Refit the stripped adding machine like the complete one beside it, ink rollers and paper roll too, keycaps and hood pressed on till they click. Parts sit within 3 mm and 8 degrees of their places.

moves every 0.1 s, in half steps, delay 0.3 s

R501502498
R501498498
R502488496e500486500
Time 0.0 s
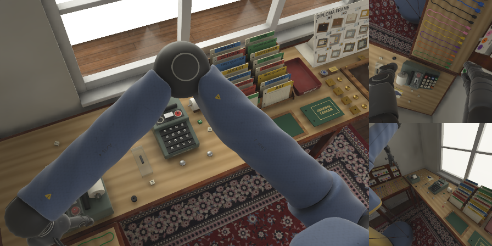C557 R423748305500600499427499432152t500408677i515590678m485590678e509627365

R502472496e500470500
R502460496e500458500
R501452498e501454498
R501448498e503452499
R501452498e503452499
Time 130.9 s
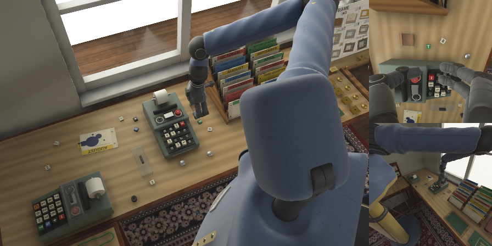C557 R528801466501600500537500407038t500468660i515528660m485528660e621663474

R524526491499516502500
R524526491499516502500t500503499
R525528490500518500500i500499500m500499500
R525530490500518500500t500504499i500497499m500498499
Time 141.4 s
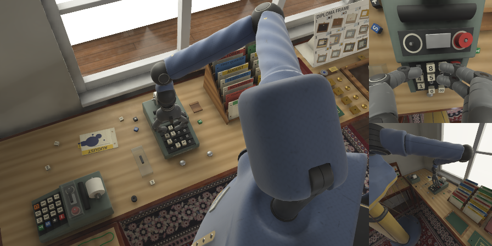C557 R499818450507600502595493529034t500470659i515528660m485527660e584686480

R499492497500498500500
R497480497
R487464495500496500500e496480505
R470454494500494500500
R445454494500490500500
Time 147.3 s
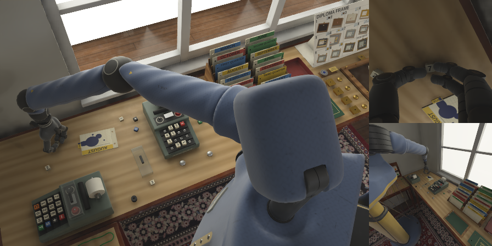C557 R365836438500600500531500595010t500480659i515514661m485510660e461699423

Rt500505498i500495498m500499499
hold
R503498497
R503484497
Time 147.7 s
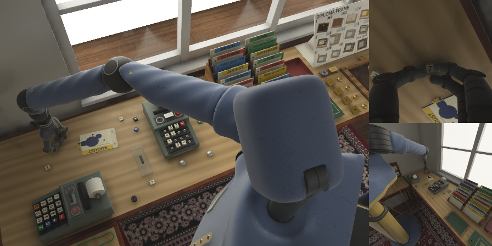C557 R365836438500600500531500595008t500481659i515515661m485509659e461698423

R503466497
R511446500500502500500
R523436500501506498500
R547434504501512498500
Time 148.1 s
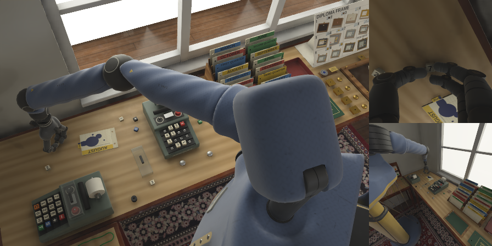C557 R365833438500600500531500595008t500481659i515515661m485508659e462696426

R571442502501516498500
R599452507501522498500
R616460506501528498500
R628466509501530498500
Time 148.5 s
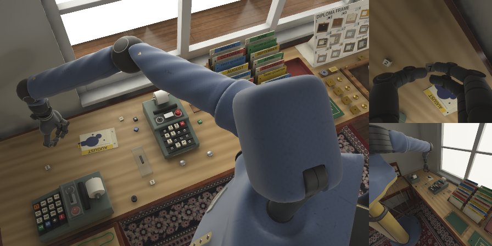C557 R374820438500600501538499592008t500482659i515515661m485508659e472686441

R635472507499532497500
R637478507499532497500
R639482508501532496500e607484563
R637484507501532496500
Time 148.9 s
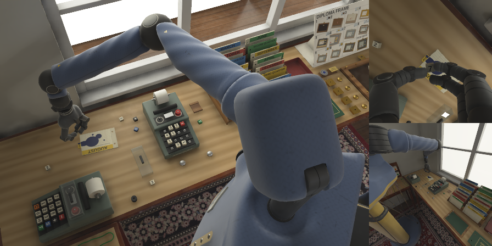C557 R404812440500600502559498580008t500482659i515515661m485508659e496682461

R637486508499534496500
R638490510499534496500
R637492509499532496500
R637494507499532496500
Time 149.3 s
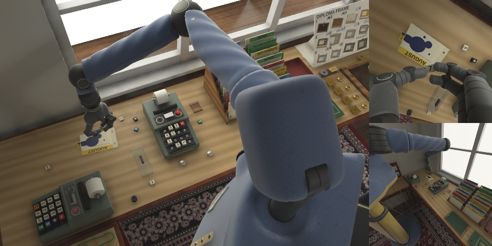C557 R433808443502600503577496564008t500482659i515515661m485508659e520679473

R637496507499532496500e615486527
R637500507501532496500e613482522
R633502508501532496500
R623506507499530496500
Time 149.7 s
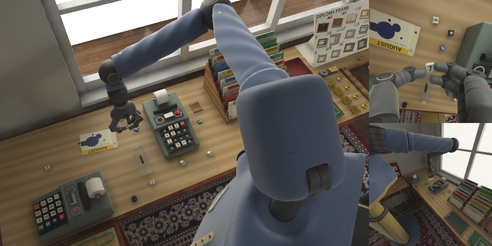C557 R458807444504600503588495547008t500482659i515515661m485508659e544678480

R608512506499526497500
R583520504499520497500
R561526502501514498500
R534526501501508498500
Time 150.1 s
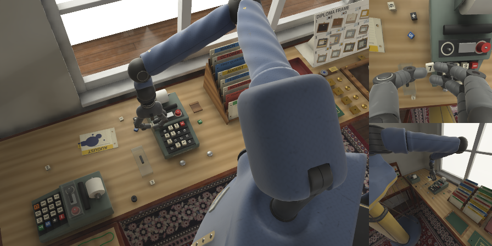C557 R487809446506600502597494525008t500482659i515515661m485508659e567676483

R515520499
R505510498500502500500
hold
hold
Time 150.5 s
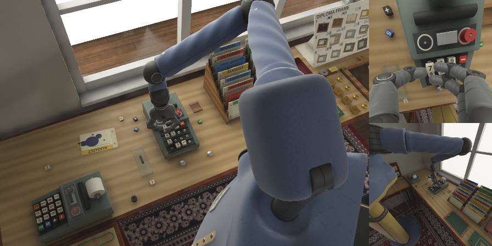C557 R493813447507600502598493520008t500482659i515515661m485508659e573677483

hold
hold
hold
hold
hold
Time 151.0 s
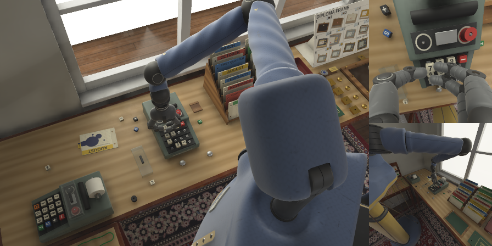C557 R493813447507600501598493519008t500482659i515515661m485508659e574677483

hold
R499502497
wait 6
R501502496500498500500
R499504496
R499506496500498500500
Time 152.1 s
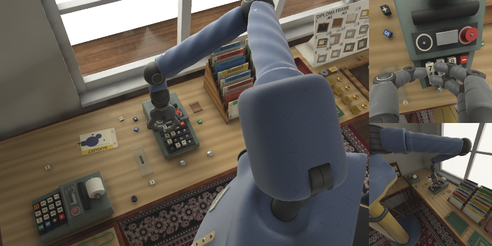C557 R493814447507600501598493519008t500482659i515515661m485508659e573677483

R499510496500498500500
R501512496500498500500i500494496
R501510498
R501508498
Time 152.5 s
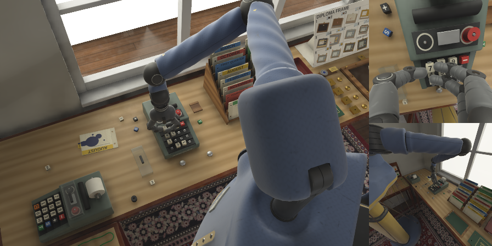C557 R493815447507600501598493521008t500482659i515515661m485508659e573678483

R501508498
R501506498
hold
hold
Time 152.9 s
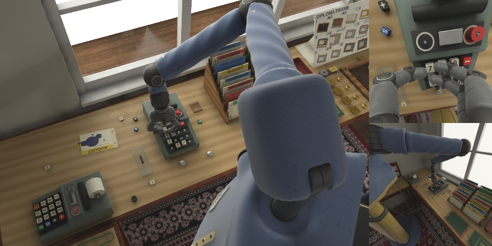C557 R493817447507600501597493521008t500482659i515515661m485508659e572679482

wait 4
Rt500502499i500497499
Rt500501500i500499500
Rt500498500i500502500m500502500
Rt500497500i500503500m500503500
Rt500495500i500505500m500507501
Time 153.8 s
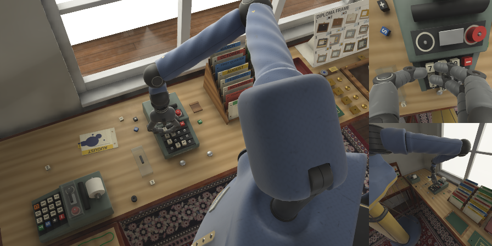C557 R493817447507600501597493521008t500481659i515515661m485508659e572679482

Rt500489500i500512500m500517501
Rt500492500i500510499m500516501
Rt500495499
hold
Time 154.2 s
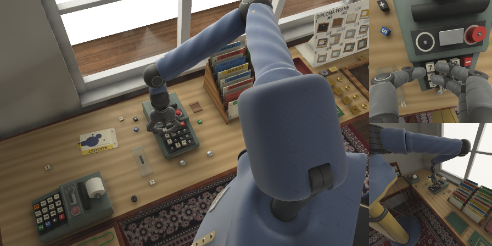C557 R493817447507600501597493521021t500475659i515521661m485516659e572679482

hold
Rm500501500
hold
R499496497
R495486496
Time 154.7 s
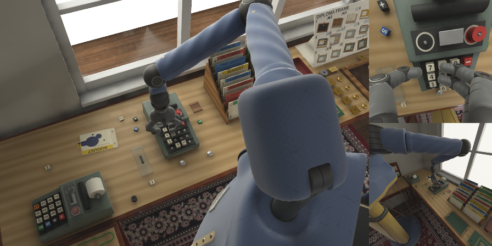C557 R493817447507600501597493521035t500470658i515528660m485528660e572679482

R482476492500498500500
R467470486
R442474478500496500500e451492502
R418484469499494502500e425500497
R396494464501492503500e403510492
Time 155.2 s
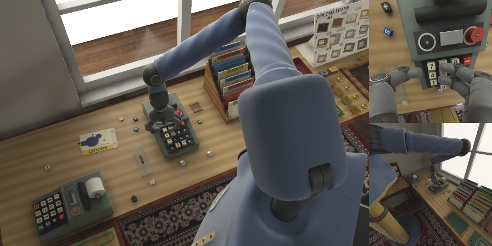C557 R490814446507600501597493522035t500470658i515528660m485528660e570678483

R385502460502492501500e390514487
R379508458499492502500e385520479
R375512457499492502500e384516474
R377516459501492503500
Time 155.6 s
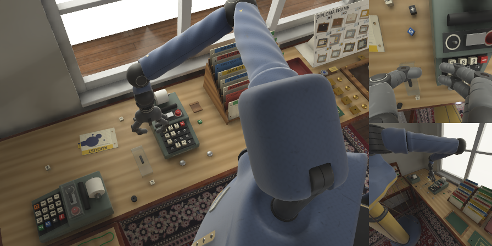C557 R471811440506600501596494527035t500470658i515528660m485528660e549680481

R375518457501492503500
R375520457501492504500
R377524457501492504500
R377524459499492504500
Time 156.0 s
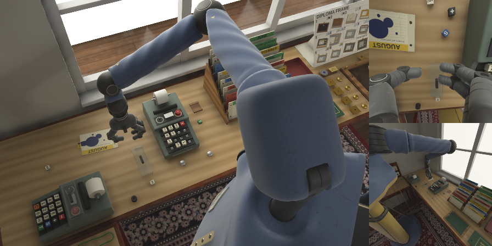C557 R445814432505600501595495532035t500470658i515528660m485528660e523685474

R377526457499492504500
R375526459501492504500
R375526457501490504500
R375524457501490504500
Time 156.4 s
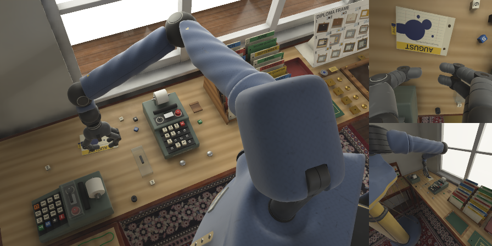C557 R418819423504600500593496538035t500470658i515528660m485528660e501690462

R377524457501492503500e398514410
R380522461501492503500e402510405
R386520462501492504500e409510403
R401520468501494504500
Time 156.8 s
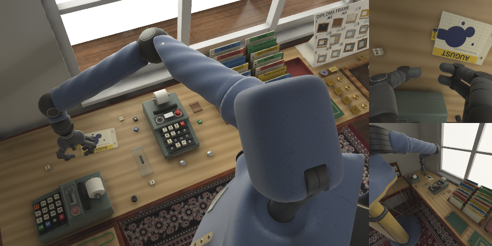C557 R391824414502600500590498544035t500470658i515528660m485528660e478694444

R423516473501496504500
R447514482503496503500
R470508490
R487504495501500503500
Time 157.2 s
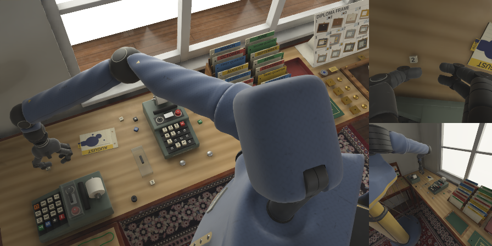C557 R366829407501600499587499549035t500470658i515528660m485528660e461697425

R496502499
hold
hold
hold
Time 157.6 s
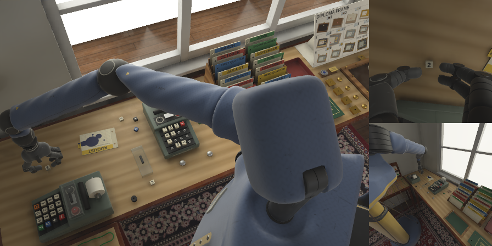C557 R361830405500600500587500549035t500470658i515528660m485528660e458698420

hold
hold
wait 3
R503500497
hold
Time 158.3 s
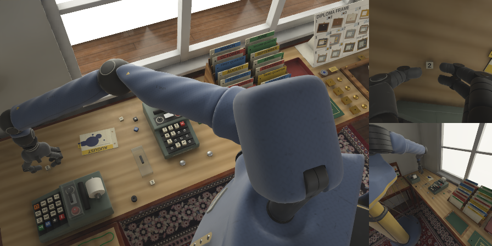C557 R361830405500600500587500549035t500470658i515528660m485528660e458698420

R503500499
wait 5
R502514494500498500500t500505500i500495500m500495500
R503528492
R502532494t500505500i500495500m500495500
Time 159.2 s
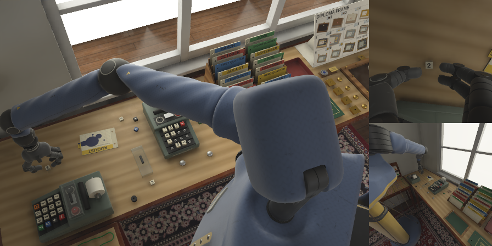C557 R362830406500600500587500549035t500470658i515528660m485528660e458698420

R501522498i500495500m500495500
R501512496t500502500i500495500m500495500
Rt500502500i500495500m500495500
R501500498t500503500i500495500m500495500
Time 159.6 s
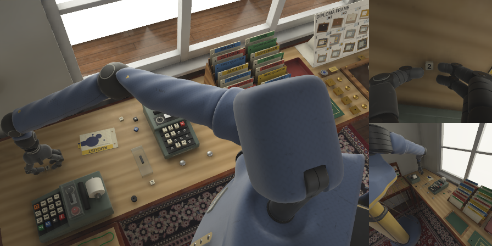C557 R362836405500600500587500550024t500476658i515522660m485522660e458701417

Rt500504500i500495500m500495500
Rt500504500i500495500m500495500
Rt500504500i500495500m500495500
Rt500499500i500499500m500495500
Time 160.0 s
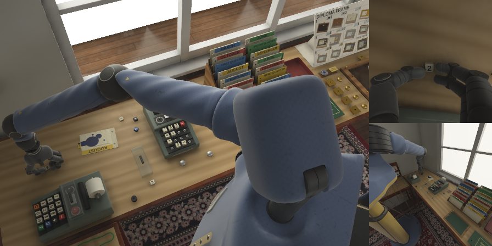C557 R362836405500600500587500550016t500478658i515517660m485517660e458701417

Ri500500499m500495500
Rt500501499i500499499m500498500
Rt500504499i500498499m500500499
Rt500506498i500496499m500499499
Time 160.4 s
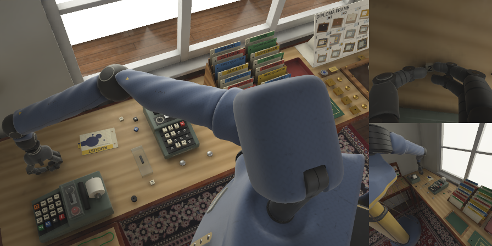C557 R362836405500600500587500550010t500480659i515514660m485511660e458701417

Rt500505498m500499499
Ri500495498
R503502499
hold
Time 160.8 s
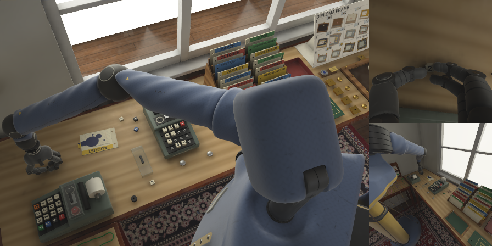C557 R362836405500600500587500550008t500481659i515515660m485509659e458701417

hold
R503492497
R503480497
R504464499
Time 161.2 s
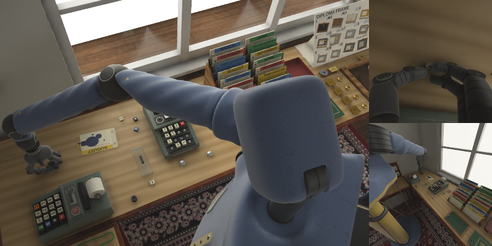C557 R362836405500600500587500550008t500481659i515515661m485508659e458701417

R510454501
R524450504
R544452507500502500500
R571460514500504500500
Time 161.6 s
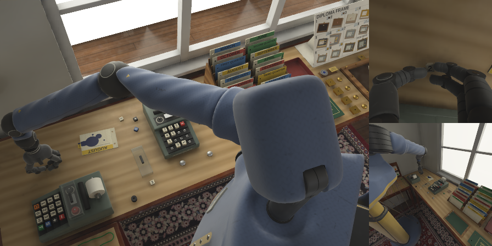C557 R362831405500600500587500550008t500481659i515515661m485508659e459697422

R595464520497504501500
R616472525497504501500
R628476528498506499500
R633482525498506499500
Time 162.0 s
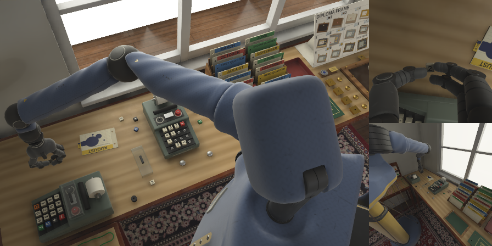C557 R373821407499600500587501548008t500481659i515515661m485508659e472692439

R635484526498506499500
R634486528498506499500
R634486528498506499500
R634490528498506499500
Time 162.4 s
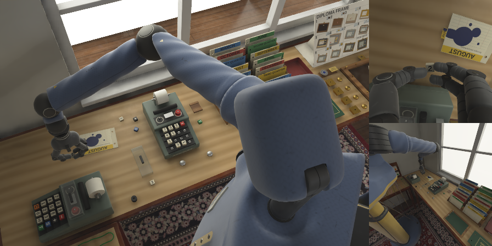C557 R400816413497600500589502545008t500481659i515515661m485508659e495689458

R634490528498506499500e618482556
R634492528498506499500e622478551
R634492528498506499500e625482543
R632494527497506501500e631482537
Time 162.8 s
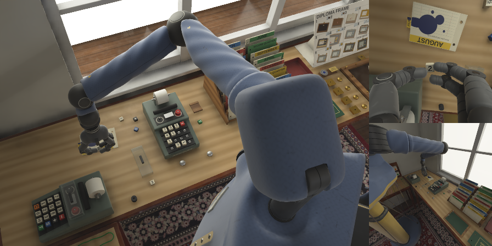C557 R428813420496600499591504541008t500481659i515515661m485508659e520686472

R632496527e635478532
R634496528498504499500e636478524
R632498527498506499500i500494497e638474518
R631500526499506502500
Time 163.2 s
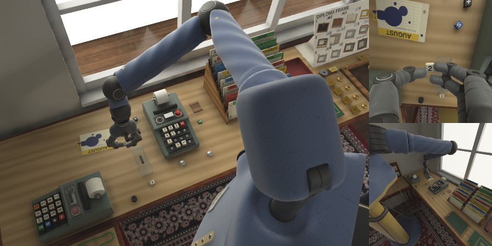C557 R460811427495600499593506537008t500481659i515515661m485508659e547682480

R627502525499506502500
R617506524498506499500
R601510520498504499500
R573516515500504500500
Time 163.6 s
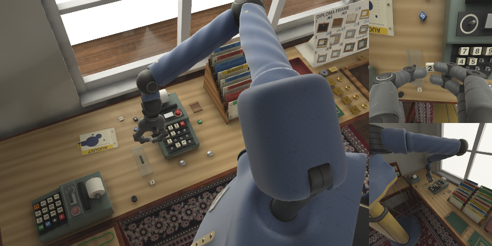C557 R484811432493600498594507533008t500481659i515515661m485508659e577678482

R548520508
R527522503
R513518500
hold
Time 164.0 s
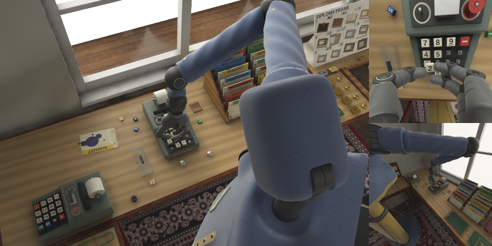C557 R503813436493600498595507530008t500481659i515515661m485508659e593675481

hold
R501500498
hold
hold
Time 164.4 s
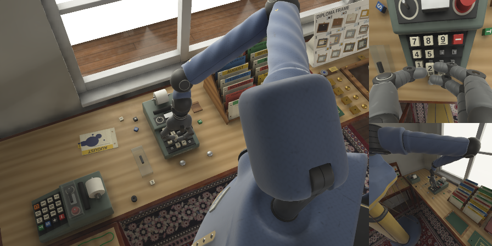C557 R506816437493600498595507530008t500481659i515515661m485508659e594675481

hold
hold
hold
hold
R499500497
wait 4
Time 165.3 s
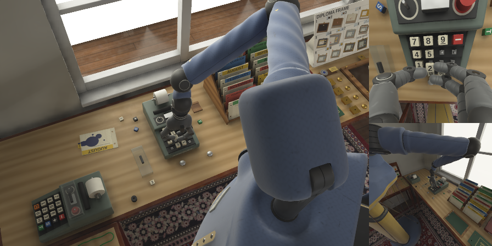C557 R506816437493600498595507530008t500481659i515515661m485508659e594675481

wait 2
R501502496t500503499i500493496
R501506496
R501510498
R503512499500498500500
R503514499
R501514498
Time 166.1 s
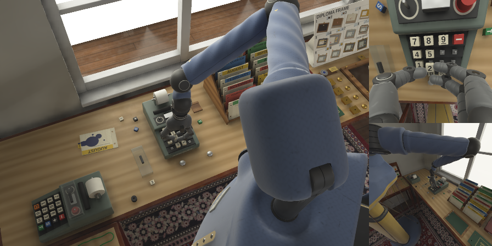C557 R506818437493600498595507530008t500481660i515514660m485508659e593676481

R501512498
R501508498
R501506496
hold
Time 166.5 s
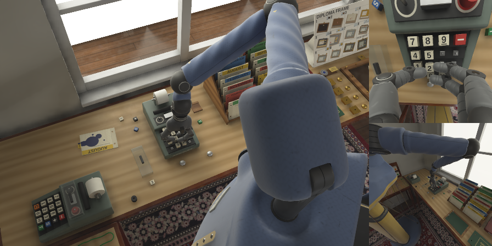C557 R506820437494600498595507531008t500481660i515514660m485508659e593677481

hold
hold
hold
hold
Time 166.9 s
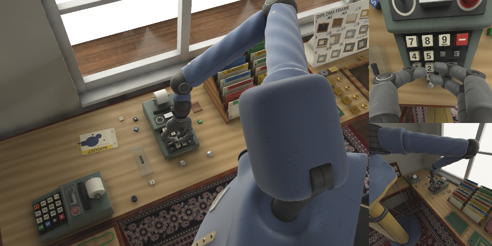C557 R506821437493600498595507531008t500481660i515514660m485508659e593677481

hold
Rt500502499i500497499
Rt500500499i500499500
Rt500498500i500502500m500502500
Rt500497500i500503500m500503500
Rt500495500i500505500m500506500
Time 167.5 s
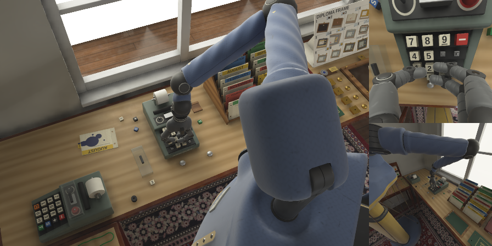C557 R506821437493600498595507531008t500481660i515514660m485508659e593677481

Rt500489500i500512500m500516501
Rt500492500i500511500m500516501
Rt500496499
hold
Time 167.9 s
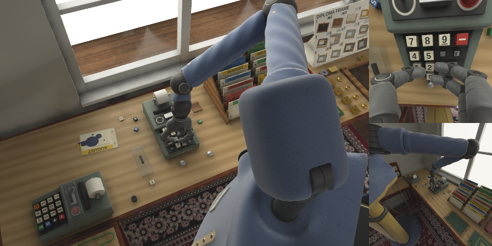C557 R506821437493600498595507531017t500476660i515518660m485513659e593677481

Rm500502500
hold
hold
R501496498
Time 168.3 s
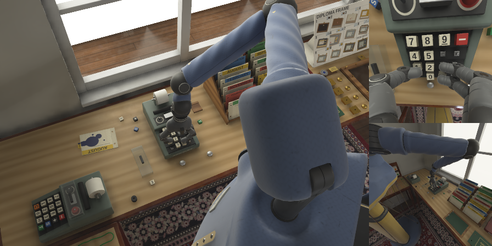C557 R506821437493600498595507531035t500470659i515528660m485527660e593677481

R499486497
R494474498500504500500
R485462499500508500500
R465460503501518498500e481484506
R441466505501530498500
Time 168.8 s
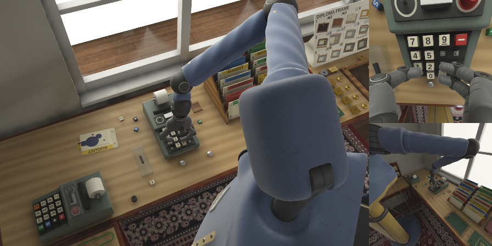C557 R506818437493600498595507530035t500470659i515528660m485527660e593676481

R418478512501540498500
R400486518501550496500
R392494526501558496500
R387500533501562496500e400514501
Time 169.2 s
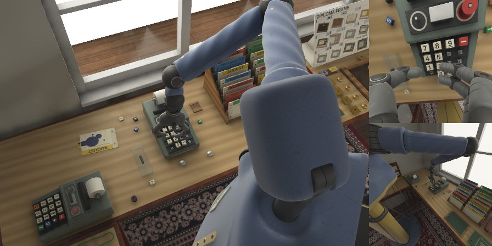C557 R491811439494600499600506506035t500470659i515528660m485527660e584676482

R390508542501564496500e403512498
R392516549501564498500e407516493
R397526558501564498500
R401536565499564497500
